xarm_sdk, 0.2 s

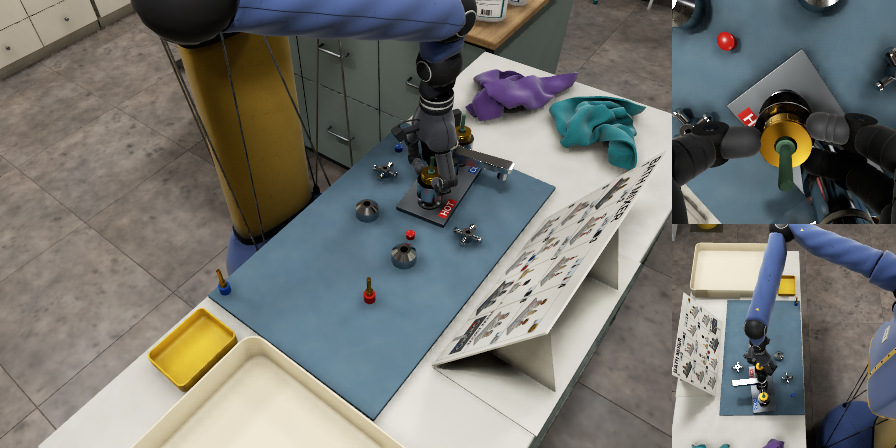R 644 -33 91, 0 0 -100, -92 38 0, 30, tips 0 -28 158, 15 25 159, -15 25 159. Camera 1189 -670 885, -54 39 -74, 64 76 -7
arm.set_servo_cartesian([644.3, -32.8, 90.9, -179.8, 0.1, -112.4])
arm.set_gripper_position(169)
arm.move_thumb(0.0, -27.5, 157.8)
arm.move_index(15.2, 25.3, 159.2)
arm.move_middle(-15.2, 25.1, 159.2)

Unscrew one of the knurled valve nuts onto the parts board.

arm.set_servo_cartesian([643.7, -32.0, 91.3, -180.1, -0.3, -88.9])
arm.set_gripper_position(83)
arm.move_thumb(0.0, -23.2, 156.1)
arm.move_index(15.2, 23.0, 158.5)
arm.move_middle(-15.2, 22.6, 158.5)
